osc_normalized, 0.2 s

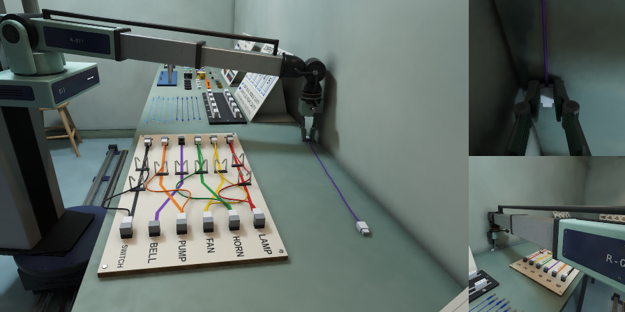R 993 -62 18, 6 0 -100, -100 -7 -6, 16. Camera 760 -1053 415, -2 90 -44, 100 4 4

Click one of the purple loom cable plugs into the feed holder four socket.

[-0.150, -0.070, 0.150, 0.000, 0.000, 0.014, 1.00]
